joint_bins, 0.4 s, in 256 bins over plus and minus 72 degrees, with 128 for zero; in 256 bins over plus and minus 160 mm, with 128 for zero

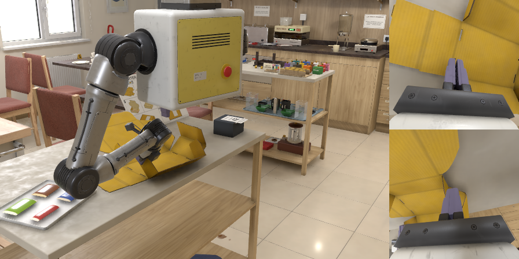R joints 84 51 -113 114 75 -67 67, 436 -245 150, -1 0 -100, 0 -100 0, 0. L joints 7 26 -83 131 -30 -98 -94, 223 46 81, 64 -2 -77, 11 -99 12, 2. Torso joints 754. Base. Camera -936 857 665, 69 -65 -32, -68 -73 0

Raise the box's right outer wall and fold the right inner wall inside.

125 119 128 124 125 129 134 0 128 128 126 128 124 128 128 41 128 128 128 128
